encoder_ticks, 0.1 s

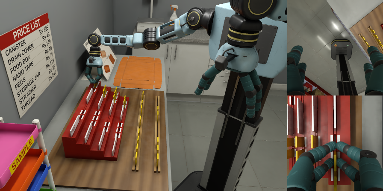R joints 8 55 28 47 63 -89 0, 367 -657 174, 30 25 -92, 64 -77 0, 0, tips 19 -4 131, 19 9 130, -19 9 131, -19 -9 131. L joints 118 25 -104 70 -65 97 -46, 539 133 491, 0 0 -100, 0 -100 0, 112, tips 19 66 131, 19 -66 131, -19 -66 131, -19 66 131. Torso joints 906. Base. Camera 1027 304 774, -64 -57 -51, -68 73 4
2143,2677,2369,2577,2770,1036,2049,0,19,-4,131,19,9,130,-19,9,131,-19,-9,131,3394,2327,867,2846,1303,3157,1526,112,19,66,131,19,-66,131,-19,-66,131,-19,66,131,906,0,0,2048

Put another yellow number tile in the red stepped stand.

2143,2676,2369,2576,2770,1038,2047,12,19,-17,132,19,17,131,-19,15,131,-19,-15,131,3394,2327,868,2846,1303,3157,1526,112,19,66,131,19,-66,131,-19,-66,131,-19,66,131,906,0,0,2048
